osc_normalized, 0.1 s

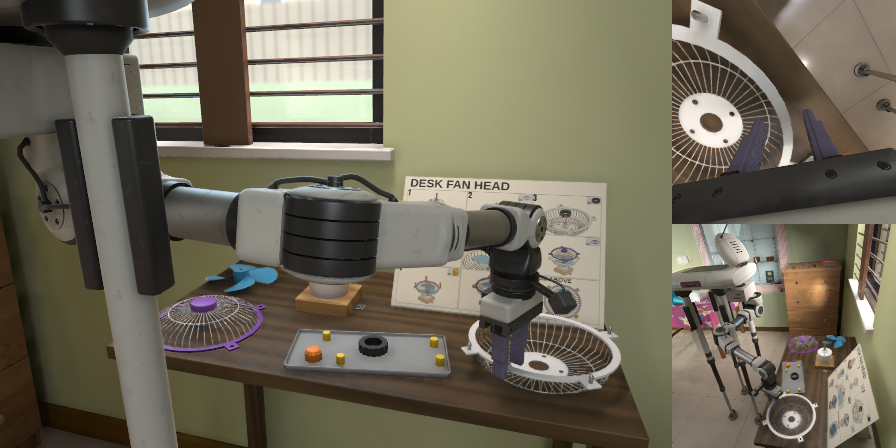R 475 -538 815, 1 -1 -100, -88 48 -1, 44. Base. Camera -284 -505 1234, 92 30 -26, 30 -95 -2

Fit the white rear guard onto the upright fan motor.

[0.000, 0.000, 0.000, 0.000, 0.000, 0.000, 0.94, 0.000, 0.000, 0.000]
